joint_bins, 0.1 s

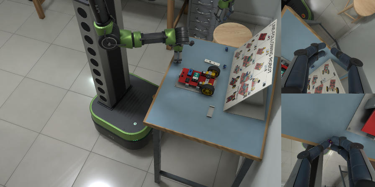R joints -39 0 90 38 -89 92, 334 63 825, 0 -4 -100, 60 -80 3, 3, tips 0 -6 144, 12 16 147, -12 12 146. L joints 14 -5 114 -25 -78 -141, 454 358 942, -1 -1 -100, 59 81 -1, 12, tips 0 15 145, 12 -14 147, -12 -14 147. Torso joints 726. Base. Camera 863 -981 2059, -36 48 -80, 83 55 -5

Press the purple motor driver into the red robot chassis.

131 127 135 127 128 141 0 128 128 128 128 128 128 128 128 128 126 131 127 137 119 140 23 128 128 128 128 128 128 128 128 128 128 128 128 128
